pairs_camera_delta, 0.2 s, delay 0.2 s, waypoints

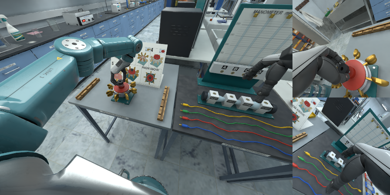R 354 -36 331, 0 68 74, 34 -69 64, 96, tips 15 -12 123, 21 106 124, 4 106 125. L -159 -99 610, -1 68 73, 83 -40 38, 30, tips 15 -25 124, 21 -70 125, 4 -69 125. Base. Camera 1367, 0 -68 -74

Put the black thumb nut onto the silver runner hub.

R: position x=+0 y=+1 z=+0 thumb thumb_x=+0 thumb_y=+0 thumb_z=+0 | L: position x=+0 y=+3 z=+7 rotation rx=+0.1 ry=+0.2 rz=+0.3 grip=-14 thumb thumb_x=+1 thumb_y=-15 thumb_z=-4 index index_x=+0 index_y=+9 index_z=-2 middle middle_x=+0 middle_y=+5 middle_z=-2 | base forward=+0 left=+0 turn_left=+0.0
